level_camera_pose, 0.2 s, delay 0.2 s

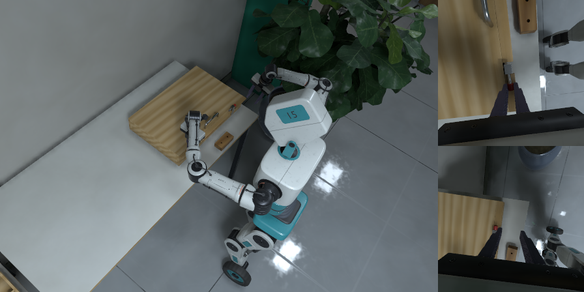R 400 1507 1402, -17 98 12, 78 21 -59, 50. L 61 1611 1102, 0 100 0, 81 0 -58, 16. Base. Camera 2528, 11 82 57, 99 -13 0
R600877601483598512578521441050 L515903526500600500581500442016 B500500500

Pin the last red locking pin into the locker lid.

L517903528500600500581500442000
